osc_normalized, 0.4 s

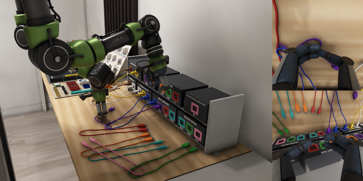R 503 -159 971, 19 25 -95, -5 97 25, 27, tips 0 -22 129, 12 22 131, -12 22 131. L 332 48 791, 4 0 -100, 10 100 0, 0, tips 0 6 129, 12 -2 131, -12 -2 131. Base. Camera 56 -936 1305, 39 85 -36, 91 -42 0

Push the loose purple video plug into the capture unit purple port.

[0.000, 0.000, 0.000, 0.000, 0.000, 0.000, 0.56, 0.000, 0.000, 0.000, 0.000, 0.000, 0.000, 0.000, 0.000, 0.000, -0.003, -0.005, 0.021, 0.000, 0.000, 0.000, 0.99, 0.000, 0.062, 0.023, 0.000, -0.065, 0.018, 0.000, -0.059, 0.018, 0.000, 0.000, 0.000]
